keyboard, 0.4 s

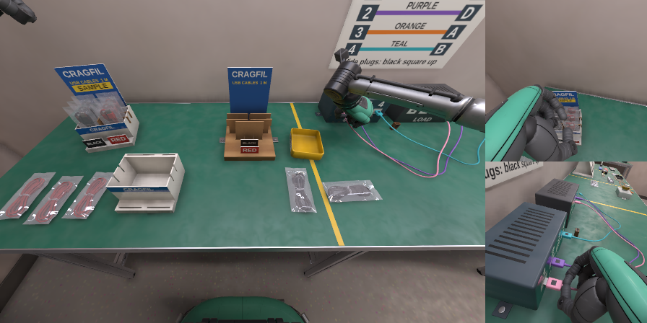R 339 345 484, 5 90 44, 100 -1 -9, 0, tips 18 40 107, 19 51 108, 6 45 63, -10 43 56, -22 42 51. L -336 67 354, 34 90 27, 63 -1 -78, 5, tips 17 -32 107, 18 -61 108, 6 -44 74, -10 -40 66, -22 -39 59. Base. Head 0 35. Camera 389, 0 76 65, 100 0 0

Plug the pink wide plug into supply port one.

R> a1 w7 i1 e1
